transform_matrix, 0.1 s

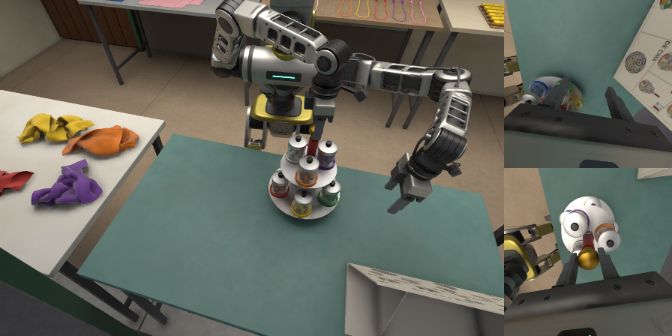R 368 119 315, 0 1 -100, 100 5 0, 37. L 480 337 202, -1 -17 -99, 100 -3 -1, 68. Base. Camera 967 54 832, -64 -13 -76, -18 98 -2
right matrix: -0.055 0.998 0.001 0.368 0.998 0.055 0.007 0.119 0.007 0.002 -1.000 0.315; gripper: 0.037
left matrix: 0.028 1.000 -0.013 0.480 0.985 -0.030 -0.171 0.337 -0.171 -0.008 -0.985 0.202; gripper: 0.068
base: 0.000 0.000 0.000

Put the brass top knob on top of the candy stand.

right matrix: -0.055 0.999 0.001 0.368 0.998 0.055 0.006 0.118 0.006 0.002 -1.000 0.315; gripper: 0.048
